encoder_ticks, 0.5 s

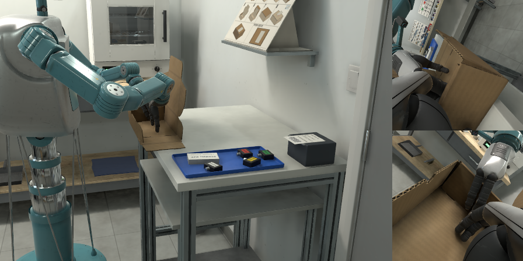R joints 55 32 -62 91 83 -67 -46, 446 -75 937, 1 0 -100, -2 100 0, 69, tips 15 5 124, 21 92 125, 4 87 125. L joints 35 32 -48 114 50 -63 -38, 434 56 947, 39 -3 -92, -5 100 -5, 25, tips 15 -29 123, 21 -68 125, 4 -68 124. Torso joints 383. Base. Camera 226 -1705 1442, 22 93 -30, 97 -23 1
2678,2408,1340,3084,2992,1288,1530,69,15,5,124,21,92,125,4,87,125,2448,2408,1498,3341,2615,1337,1614,25,15,-29,123,21,-68,125,4,-68,124,383,0,0,2048

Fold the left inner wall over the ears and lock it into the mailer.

2669,2404,1336,3066,2992,1293,1515,53,15,17,125,21,82,126,4,83,125,2432,2410,1484,3353,2546,1355,1616,6,16,-38,121,21,-58,123,4,-63,124,382,0,0,2048
